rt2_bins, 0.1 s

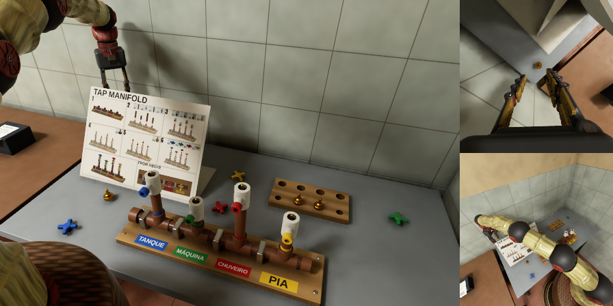R 852 40 179, -1 0 -100, -42 91 0, 48. Base. Camera -177 -322 638, 82 -4 -57, -4 -100 2

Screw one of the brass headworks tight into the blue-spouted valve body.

0 128 129 127 128 128 128 162 128 128 128
